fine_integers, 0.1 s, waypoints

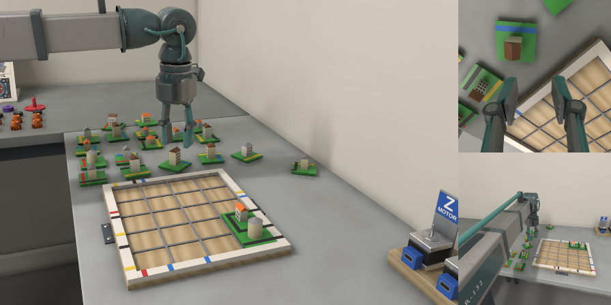R 731 -14 84, 0 0 -100, 74 -67 0, 36. Base. Camera 522 -851 404, 34 86 -38, 93 -35 2
73142,-1419,8383,28716,12687,-3,3631,0,0,0

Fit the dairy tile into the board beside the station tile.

72453,1838,7383,29389,11052,0,3631,27,5,-1
